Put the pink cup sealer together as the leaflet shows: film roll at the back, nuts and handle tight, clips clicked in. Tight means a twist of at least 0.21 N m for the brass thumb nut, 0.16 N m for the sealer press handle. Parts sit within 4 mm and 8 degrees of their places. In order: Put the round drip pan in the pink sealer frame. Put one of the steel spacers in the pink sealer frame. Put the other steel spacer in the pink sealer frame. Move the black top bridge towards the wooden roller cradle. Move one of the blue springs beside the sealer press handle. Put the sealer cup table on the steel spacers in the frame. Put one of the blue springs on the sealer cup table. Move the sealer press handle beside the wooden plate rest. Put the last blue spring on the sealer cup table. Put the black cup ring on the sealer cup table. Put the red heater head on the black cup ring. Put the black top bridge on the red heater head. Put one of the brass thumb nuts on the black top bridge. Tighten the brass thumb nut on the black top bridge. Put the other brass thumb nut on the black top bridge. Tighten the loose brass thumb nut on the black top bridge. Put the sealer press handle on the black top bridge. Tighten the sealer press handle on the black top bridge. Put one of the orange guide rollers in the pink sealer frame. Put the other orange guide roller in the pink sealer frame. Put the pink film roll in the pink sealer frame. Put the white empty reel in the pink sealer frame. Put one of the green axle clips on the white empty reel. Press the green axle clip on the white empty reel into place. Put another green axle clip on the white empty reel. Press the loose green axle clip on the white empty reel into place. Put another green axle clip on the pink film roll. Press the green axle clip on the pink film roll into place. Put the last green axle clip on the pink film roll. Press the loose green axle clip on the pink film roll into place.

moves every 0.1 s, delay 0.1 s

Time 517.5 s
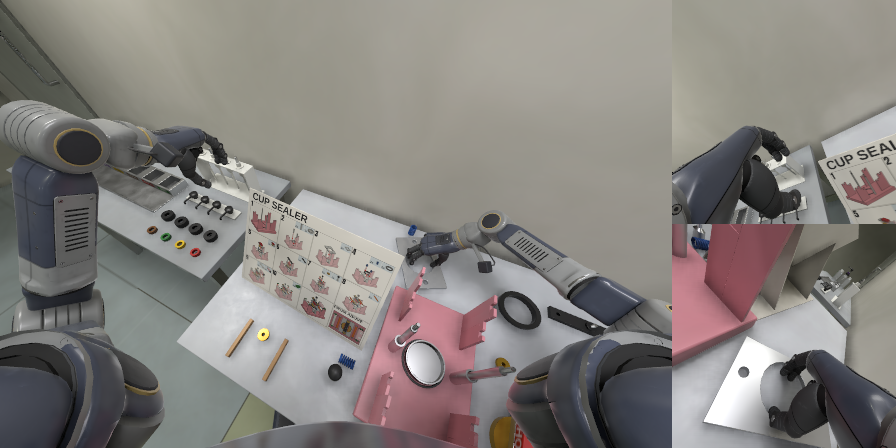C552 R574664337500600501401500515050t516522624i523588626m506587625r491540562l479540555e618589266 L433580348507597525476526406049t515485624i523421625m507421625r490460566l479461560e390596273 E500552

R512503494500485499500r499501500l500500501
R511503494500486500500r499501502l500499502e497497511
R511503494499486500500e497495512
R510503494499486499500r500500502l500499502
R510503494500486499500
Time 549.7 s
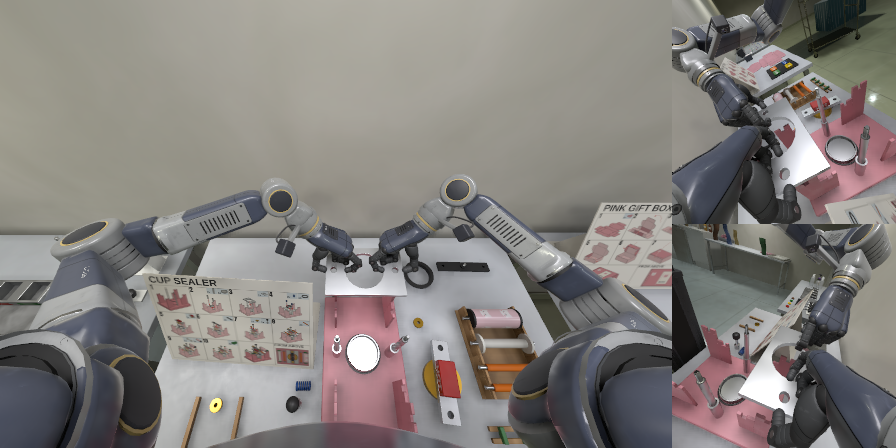C552 R535627306500592461400500501027t516519608i517575608m506545563r490543556l478542551e613595271 L500627306499598479400499501026t517481608i519425608m506455563r490457557l478459551e400582296 E500552

R501490449e510505466 L502490448500499500500e493496495
R501491450500499500500e508504466 L502490449e496497498
R501496454e506505466 L502496453500499500500e499499499
R500502460500499500500e503506467 L502503460e501503500
R500510474e500506475 L501510474e501507498
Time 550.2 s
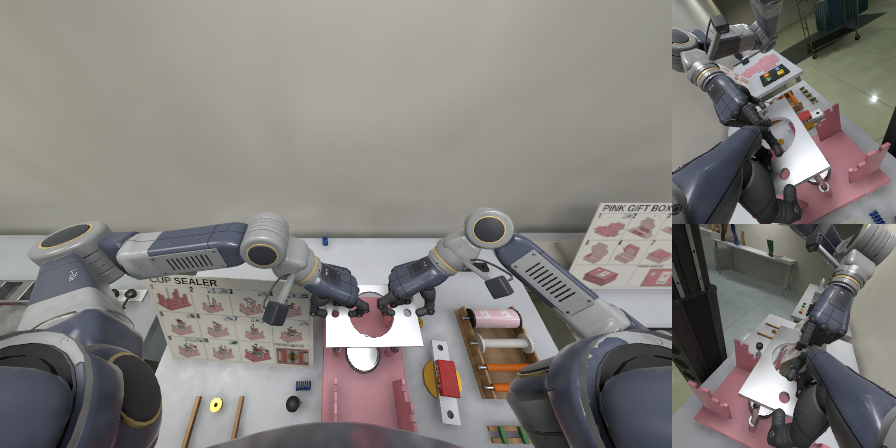C552 R536624280501593462400500499027t516519608i517575608m506545563r490543556l478542551e617597251 L501624280499598480400499499026t517481608i519425608m506455563r490457557l478459551e399581295 E500552

R499515489 L501515489e500509497
R499511497 L500511497e499507497
Le500502499
hold
hold
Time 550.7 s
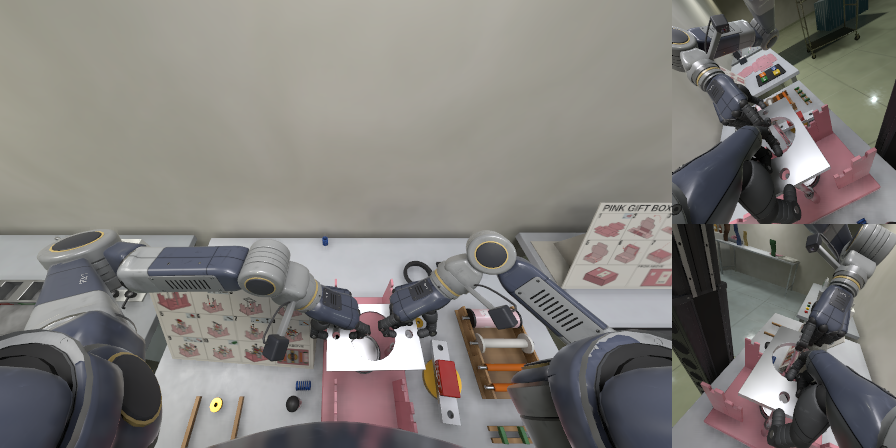C552 R537628275501592462400500498027t516519608i517575608m506545563r490543556l478542551e616599247 L502629275499598480400499499026t517481608i519425608m506455563r490457557l478459551e399584294 E500552

R500506498499501502500 L501504499500501501500
R500512498498501504500 L502509500499501501500
R500513499 L502511500499501501500
R499511500 L501510500
R499509499 L500509499
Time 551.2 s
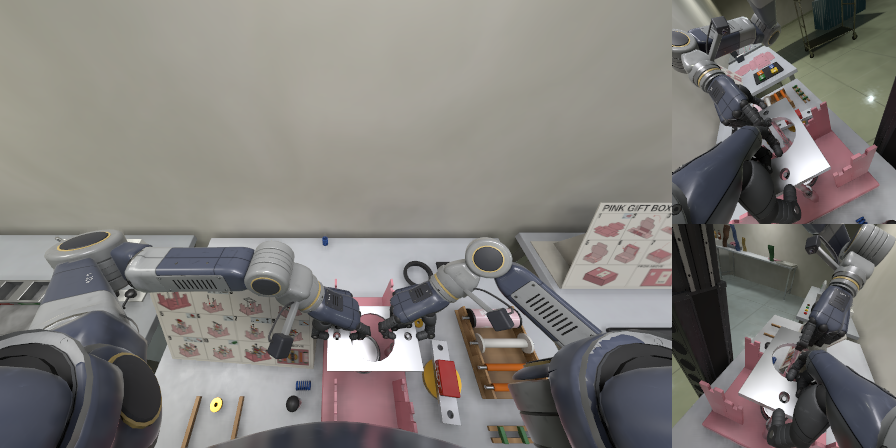C552 R537633275498592460400497499027t517518608i517575608m506545563r490543556l478542551e615601243 L502633276497598478400497500026t517482608i519426608m506455563r490457557l478459551e400586294 E500552

R499508499 L500508499
L500505499
R499501499
hold
Rt502523490i503479491m500500499
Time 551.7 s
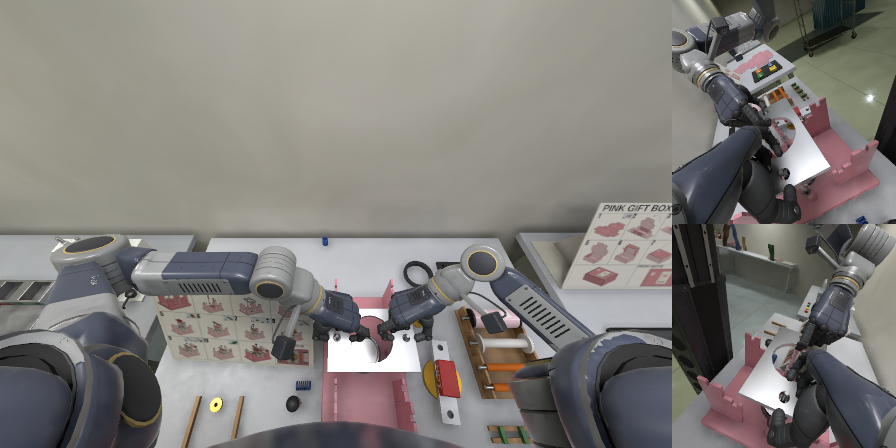C552 R537637275498592460400497499027t517518608i517575608m506545563r490543556l478542551e615602242 L502636276497598479400497500026t517482608i519426608m506455563r490457557l478459551e400587293 E500552

Lt502476490r499499499
R498500499 L500501499499500499500
R498502500499501499500 L500504499
R498504500 L501505499
R498505500 L501504499
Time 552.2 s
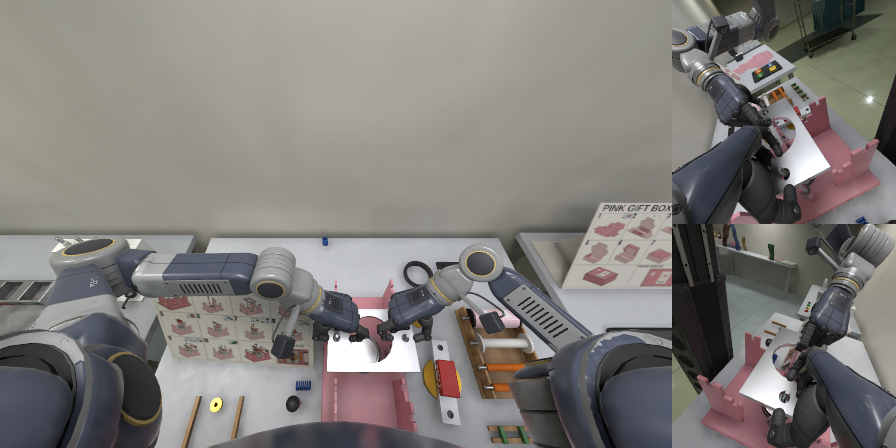C552 R537638275498591459400498499026t516519608i516575608m506545562r490543556l478542551e614602243 L502638276498597478400498500026t517482609i519426608m506455563r490457556l478459551e399588292 E500552

R498503500 L501503499
R498501499
hold
hold
R498502500501500498500 L500505499500500497500
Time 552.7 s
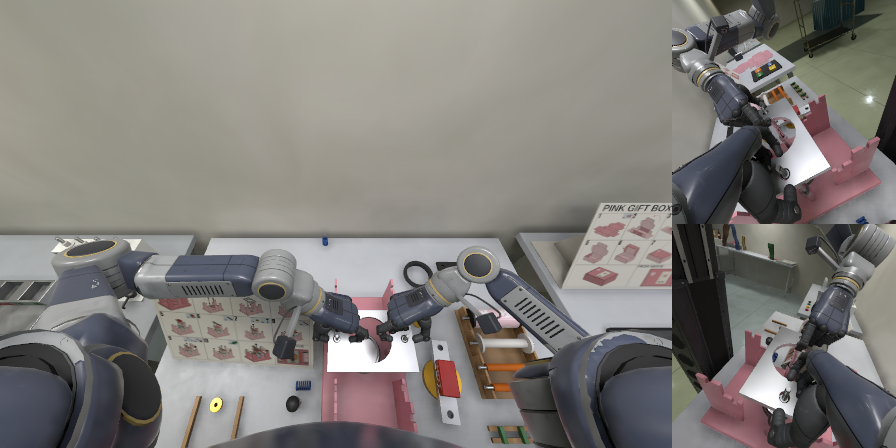C552 R537639275498591459400497499026t516519608i516575608m506545562r490543556l478542551e614602242 L502639276498597478400498500026t517482609i519426608m506455563r490457556l478459551e399588292 E500552

R497506500501500495500 L500512499500500495500e493505490
R497507499501501495500 L500513499500500495500
R497505499500501496500 L500510499500500496500
R497502499
L500500499
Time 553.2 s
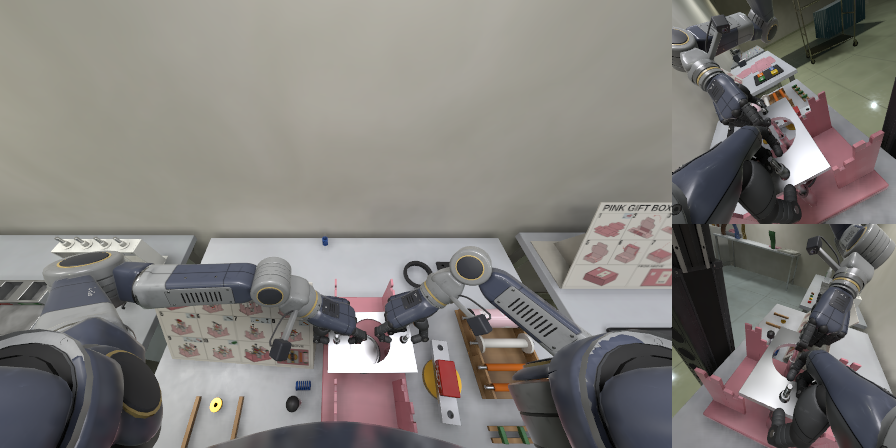C552 R537642275504591460400504499026t517519608i516575608m506545562r490543556l478542551e614602245 L502644276505597477400505500026t517482609i519426608m506455563r490457556l478459551e396591287 E500552

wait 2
L500500499t501487496i500512496
Lt501500500i500501500
Lt500502500i500498500
R497499499 L499499499t498503500i500497500
Lt499504500i500495500m500500501r500500501
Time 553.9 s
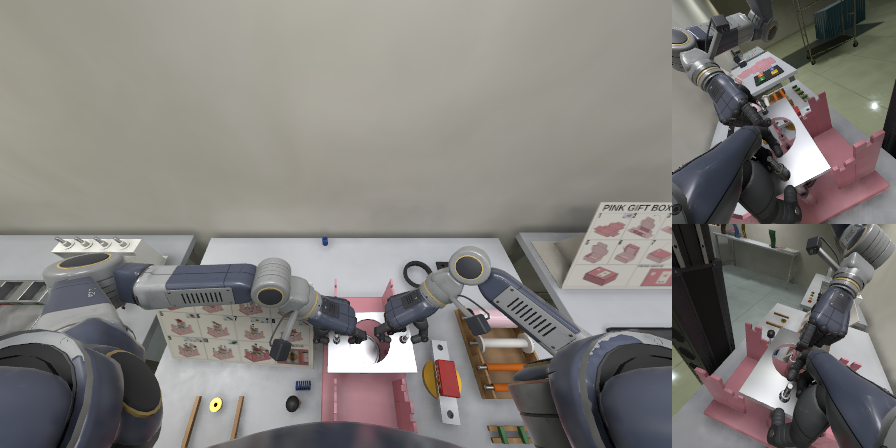C552 R537642275504591460400505499026t517519608i516576608m506545562r490543556l478542551e614602245 L502644276505597477400505500028t517483609i519425608m506455563r490457556l478459551e396591287 E500552

Lt499509507i499492510m500501505r500500503l500501501
Lt500508508i498494509m500502507r500502505l501502505
Lt499505506i497494507m500501507r500502507l501501504
Lm500500506l501501503
Lt499499501r500500502l501502503
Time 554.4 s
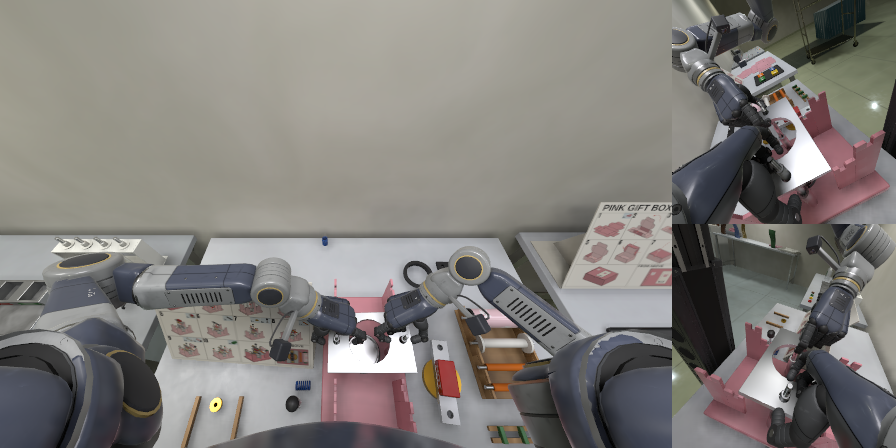C552 R537642275504591460400505499026t517519608i516576608m506545562r490543556l478542551e614602245 L502644276505597477400505500041t516493616i516416618m506457571r490459562l478460555e396591287 E500552

L499499499r500500502
Lm500500501l500500502
L498495500l500500501
L498487502r500501501l500499501
R496503499 L498481503l500500501
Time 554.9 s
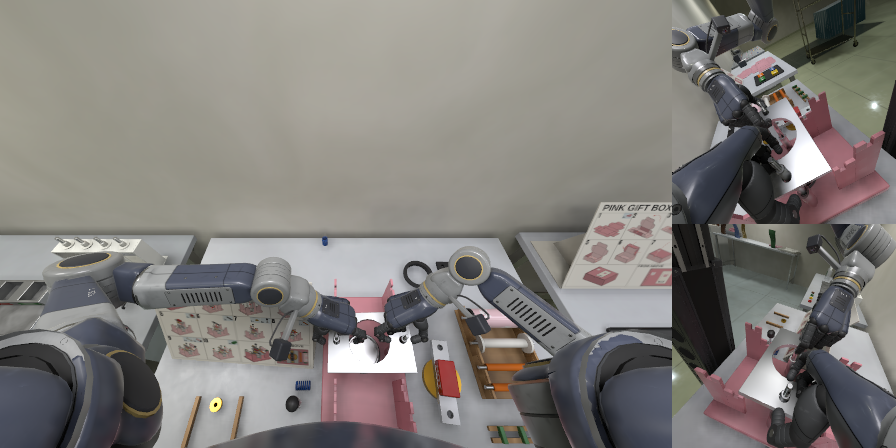C552 R537642275504591460400505499026t517519608i516575608m506545562r490543556l478542551e614602245 L502643276504597477400505500041t515491617i515415618m506457574r490459565l479462558e396590288 E500552

R496510499 L497479503r500501501
R496515500 L497479504l500499501
R496517500t500522490 L497479504
R496517500 L498481504
R496517500 L498483503
